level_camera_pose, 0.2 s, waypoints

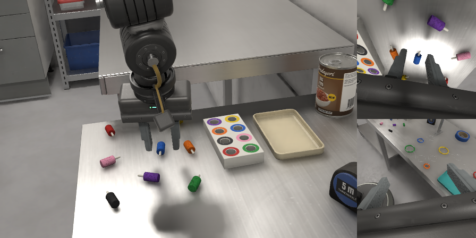R -299 178 11, 53 50 68, 85 -31 -44, 110. L -58 407 645, 0 96 26, -100 0 3, 36. Camera 450, -4 49 87, 100 7 0
R425545253553550568585469456110 L486602411500596526400500503036

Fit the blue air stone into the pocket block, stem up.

L486602411501597526400500503036
